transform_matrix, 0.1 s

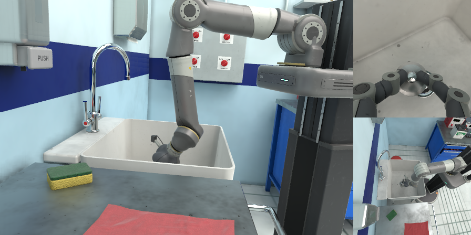R 508 -203 152, 37 -49 -79, -80 -60 0, 14, tips 0 -20 175, 30 122 159, 0 17 177, -30 122 159. Camera 697 800 620, -27 -94 -21, -96 26 6
matrix: 0.476 -0.797 0.372 0.508 -0.626 -0.604 -0.493 -0.203 0.618 0.001 -0.786 0.152; gripper: 0.014; thumb: 0.000 -0.020 0.175; index: 0.030 0.122 0.159; middle: 0.000 0.017 0.177; ring: -0.030 0.122 0.159

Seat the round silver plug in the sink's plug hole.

matrix: 0.462 -0.810 0.362 0.486 -0.636 -0.587 -0.501 -0.216 0.618 0.002 -0.786 0.107; gripper: 0.000; thumb: 0.000 -0.007 0.170; middle: 0.000 -0.005 0.168
